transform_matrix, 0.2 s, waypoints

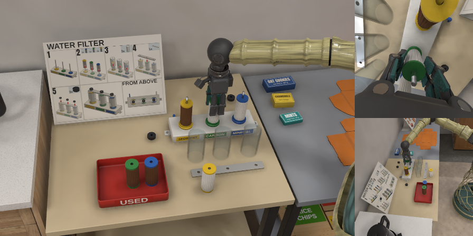R 715 -538 116, 0 0 -100, 75 -66 0, 46. Camera 135 426 1132, 44 -57 -70, -78 -63 2
matrix: 0.662 0.750 -0.004 0.715 0.750 -0.662 -0.002 -0.538 -0.004 -0.002 -1.000 0.116; gripper: 0.046

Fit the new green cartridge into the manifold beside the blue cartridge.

matrix: 0.662 0.750 -0.004 0.715 0.750 -0.662 0.000 -0.539 -0.003 -0.003 -1.000 0.116; gripper: 0.064
